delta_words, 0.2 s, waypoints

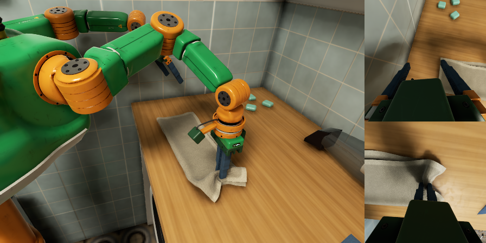R 118 423 392, 4 100 3, 35 1 -94, 9. L -24 313 753, 46 84 30, 59 -4 -80, 80. Camera 457, 2 56 83, 100 -4 0

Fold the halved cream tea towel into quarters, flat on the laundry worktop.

R left 9 up 39 away 20 tipaway 2 tipleft 1 close 3 L left 1 up 1 tipaway 0
